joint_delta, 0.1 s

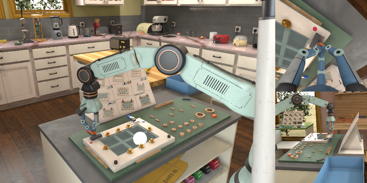R joints -28 52 52 -4 68 29, 578 308 79, 1 0 -100, 100 0 1, 0, tips 0 -6 146, 7 4 146, -5 4 147. Torso joints 274. Base. Camera -227 728 586, 71 -60 -35, -64 -77 0

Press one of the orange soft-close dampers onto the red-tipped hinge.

R499489498500513500510t500492500i506504500m493503500 B500500500
